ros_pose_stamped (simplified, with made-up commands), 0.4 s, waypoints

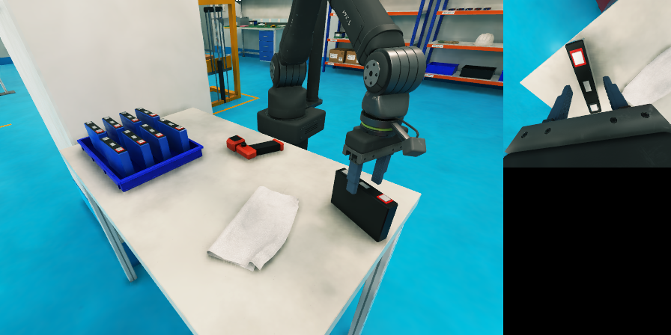R 349 470 105, 0 0 -100, 94 -34 0, 59. Camera 813 618 430, -58 -61 -54, -71 70 -4
pose: {position: {x: 0.3489, y: 0.4697, z: 0.1049}, orientation: {x: 0.818, y: 0.575, z: -0.001, w: 0.002}}
gripper: {position: 0.0594}

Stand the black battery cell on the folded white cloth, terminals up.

pose: {position: {x: 0.3489, y: 0.4695, z: 0.0648}, orientation: {x: 0.818, y: 0.575, z: -0.001, w: 0.002}}
gripper: {position: 0.0504}
